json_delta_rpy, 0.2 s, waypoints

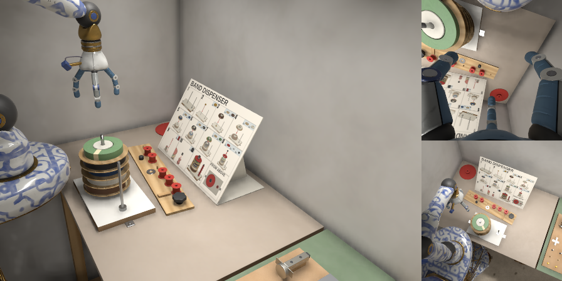R 356 69 262, 0 -1 -100, 26 96 -1, 128, tips 0 -72 147, 62 36 147, -62 36 147. Base. Camera 64 -1044 676, 49 74 -46, 84 -54 4

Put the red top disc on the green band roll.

{"arm": {"position": {"x": 14.5, "y": 5.9, "z": -8.2}, "rotation": {"roll": 0.5, "pitch": -0.1, "yaw": -3.0}, "grip": 0.79, "thumb": {"thumb_x": 0.0, "thumb_y": 12.0, "thumb_z": 0.0}, "index": {"index_x": -9.0, "index_y": -5.0, "index_z": 0.0}, "middle": {"middle_x": 9.0, "middle_y": -5.0, "middle_z": 0.0}}, "base": {"forward": 0.0, "left": 0.1, "turn_left": 0.0}}
